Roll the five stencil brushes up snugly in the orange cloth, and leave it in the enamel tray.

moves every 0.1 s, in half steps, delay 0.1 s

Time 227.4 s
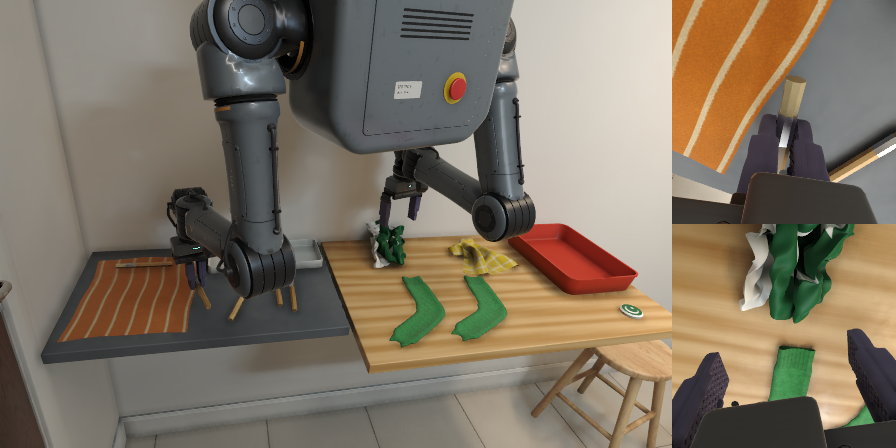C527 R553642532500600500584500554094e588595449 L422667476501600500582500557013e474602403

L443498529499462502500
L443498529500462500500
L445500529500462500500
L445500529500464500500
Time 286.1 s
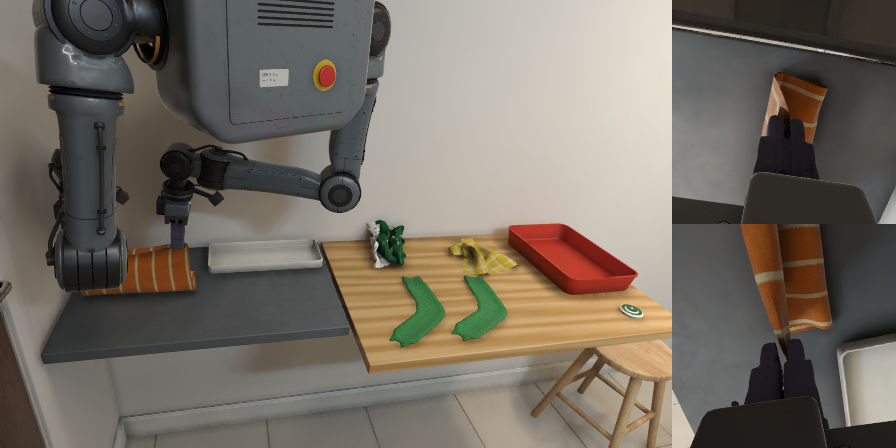C527 R412646487489599502480496598007e507603491 L360648477490599502480496598003e411602399

R485518577510500503500 L485516571510500503500
R485528571510500503500 L488526567510500503500
R486536567510500503500 L487534563510500501500
R490544560508500500500 L489540555510500501500
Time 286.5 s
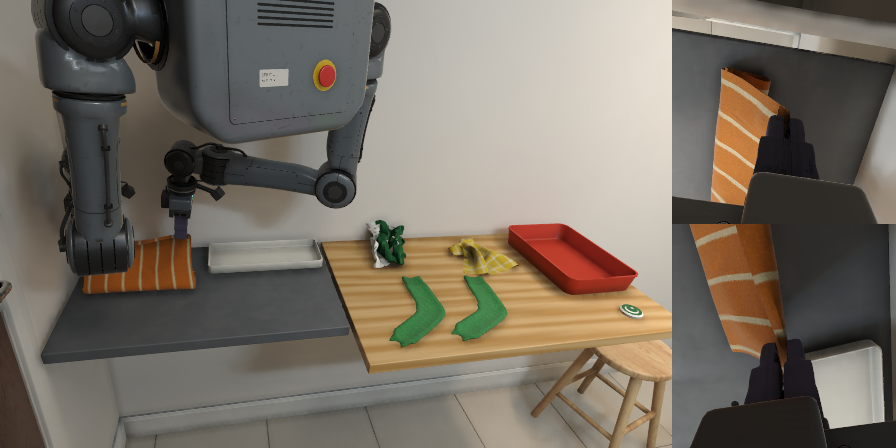C527 R408649504487599509480488597007e505602497 L357651492487599509480489597003e409602410

R490552553508500500500 L491546550510500503500
R491562543506500502500 L492556541
R493566536 L494562534
R495566522 L495562522
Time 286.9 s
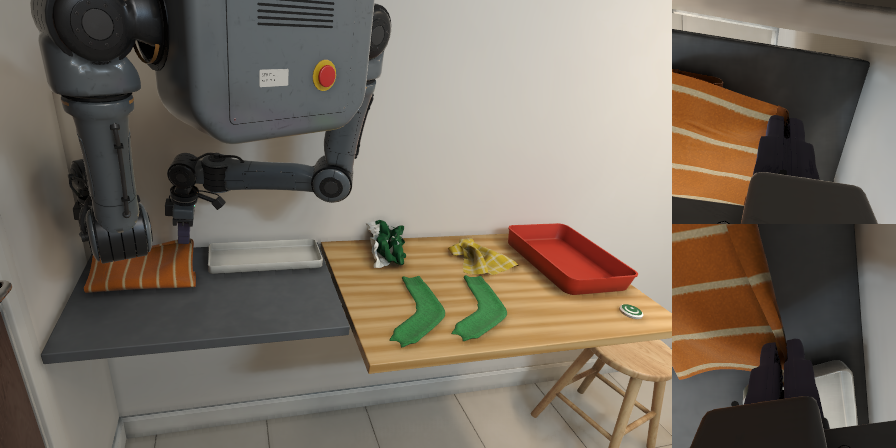C527 R406661516487598515480483597007e503601503 L355662504486598515480483597003e412602421

R497560510 L497556510
R500548500 L498546499
R501534498500500500510 L503536497500500500514
R501516496 L502518494
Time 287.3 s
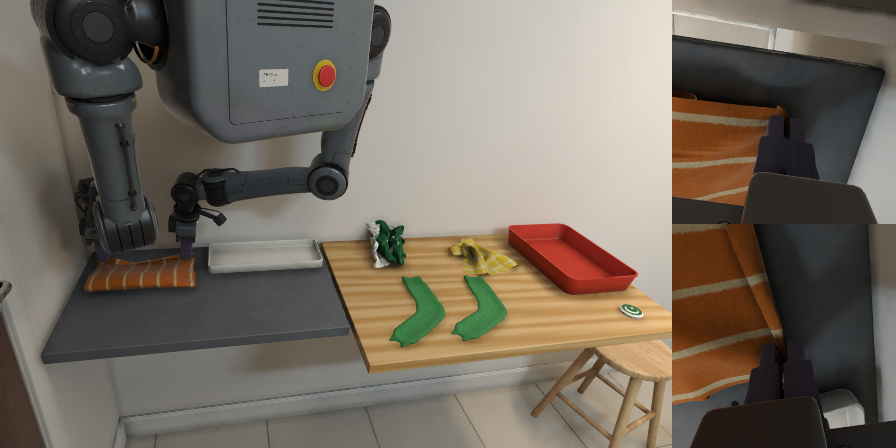C527 R405674519487598515480483597007e501601504 L354674507486598515480483597003e412601427

R500504494500500500513 L500502494500500500517
R500496494 L500494494
R502488494 L502490494
R502470492 L503472490
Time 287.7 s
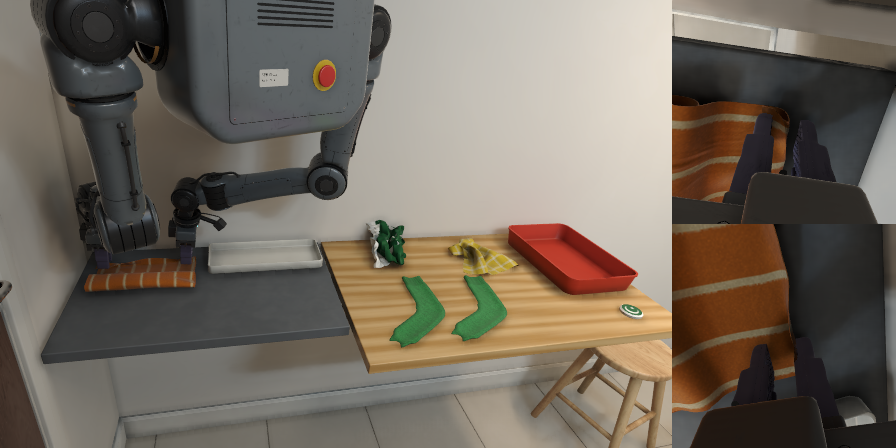C527 R405676518487598515480483597020e501601504 L354675505486598515480483597020e413601426

R503456484500500500540 L503456484500500500540
R505454464495500496540 L504454468495500494540
R509464444488502490540 L507464450488502490540
R511478430485502487534 L509478436485502487534
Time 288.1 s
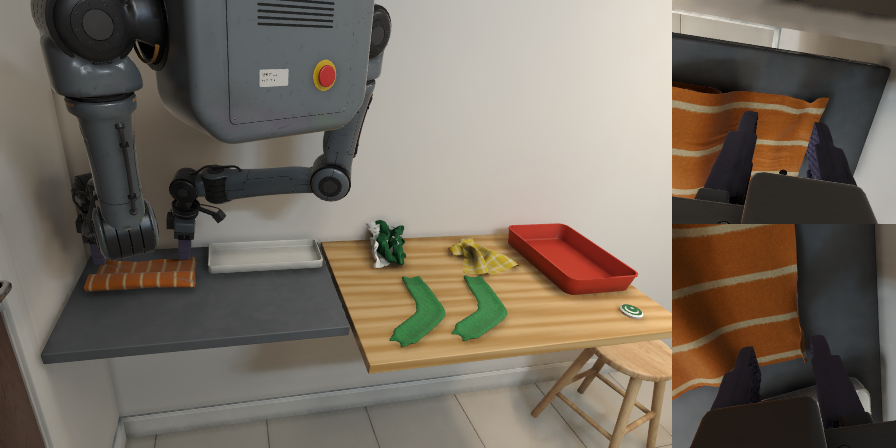C527 R406668514488598513480484597048e503601502 L355668501488598514480484597048e414602422

R515492425484500485500 L513492431483500486500
R517500432487500488500 L517500438485500487500
R514502446490500491500 L513504450488500490500
R509502471494500494500 L506502475
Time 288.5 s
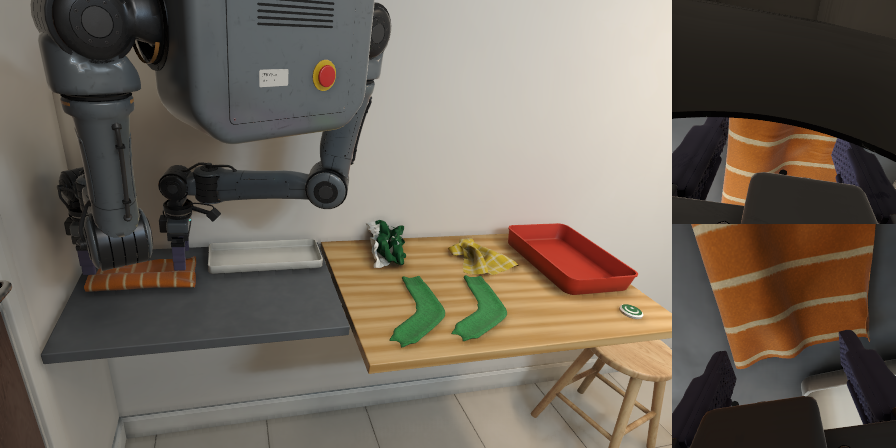C527 R410665497498600502480498598082e501602491 L358665486498600501480498598082e414603414

L502500492499500498500
R499500502
hold
R498504499 L500506500
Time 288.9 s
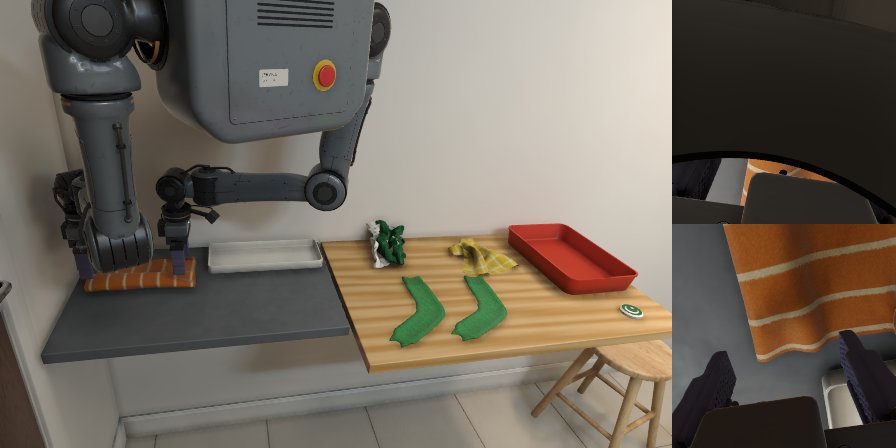C527 R410665494500600500480500598082e500602490 L359665484500600500480500598082e414603414

R498526501 L499526504
R499548502 L498546506
R501552502 L499552504
R500546500 L500548500
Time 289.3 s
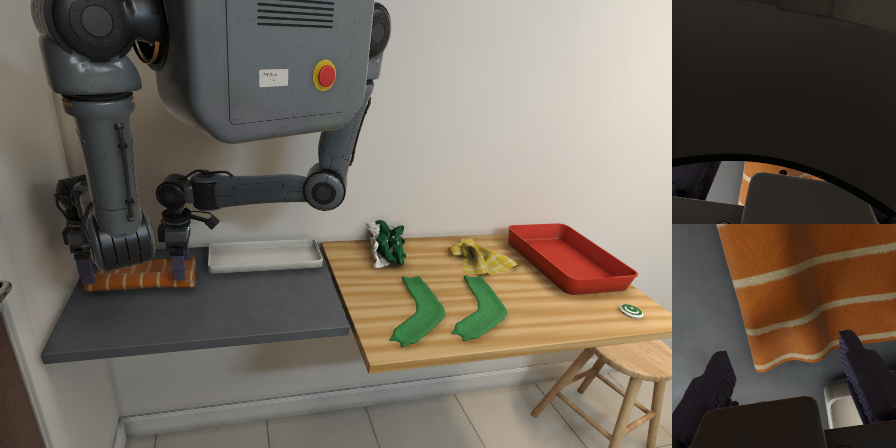C527 R410671495500600500480500598082e499602491 L358670485500600500480500598082e415602416

R501532498 L500532500
R500520500 L500518500
L500508500
hold
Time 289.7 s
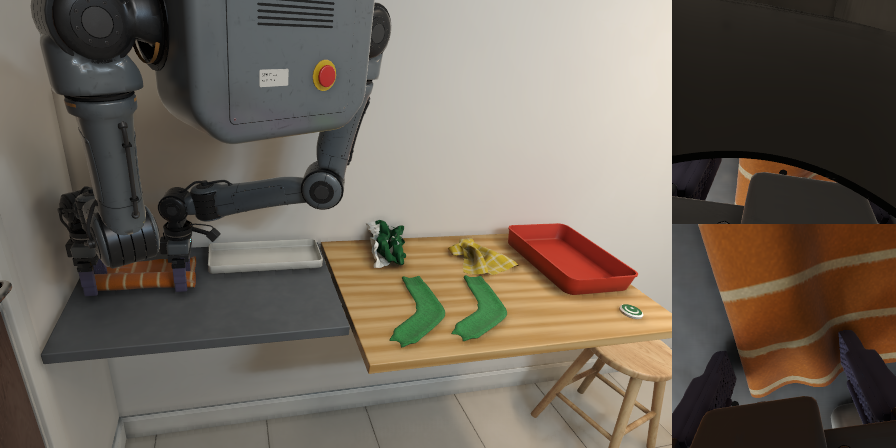C527 R410678495500600500480500598082e498602492 L359678485500600500480500598082e415602418

hold
R500500500500500500460 L500500500500500500460
R500500500500500500460 L500500500500500500460
R500500500500500500460 L500500500500500500460
R500500500500500500460
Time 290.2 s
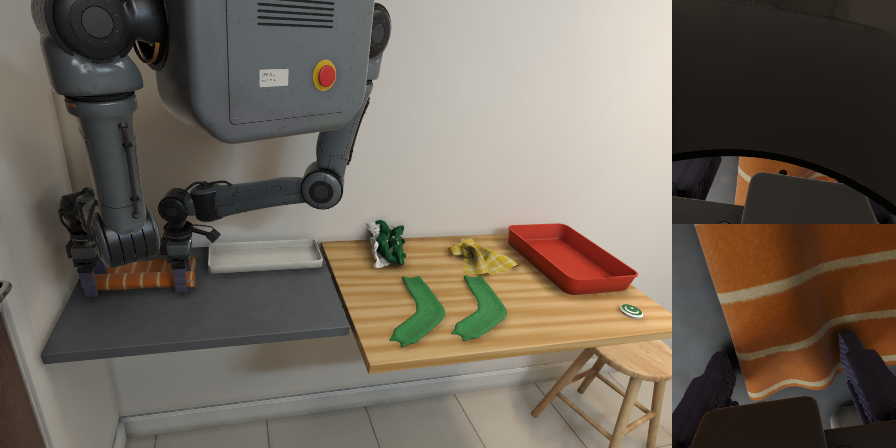C527 R410678495500600500480500598080e498602492 L359678485500600500480500598082e415602418

R500500500500500500490
R500500500500500500490 L500500500500500500460
R500500500500500500490 L500500500500500500490
R500500500500500500490 L500500500500500500490
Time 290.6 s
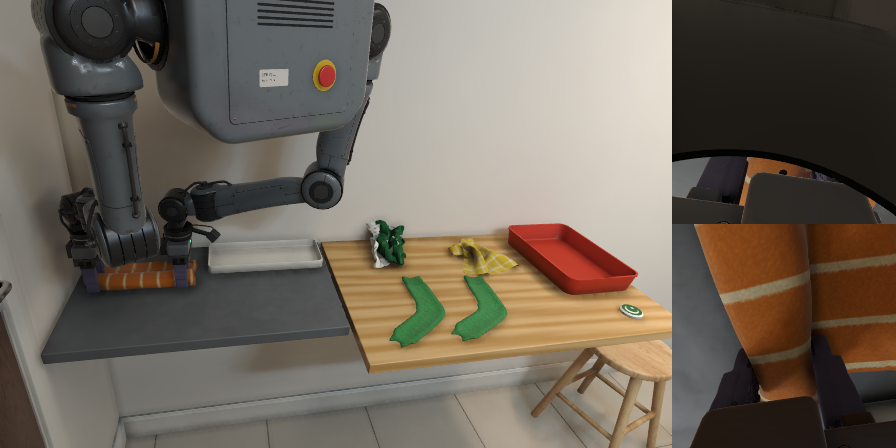C527 R410678495500600500480500598042e498602492 L359678485500600500480500598039e415602418

R500500500500500500490 L500500500500500500490
R500500500500500500490 L500500500500500500490
R500500500500500500490 L500500500500500500490
R500500500500500500490 L500500500500500500490
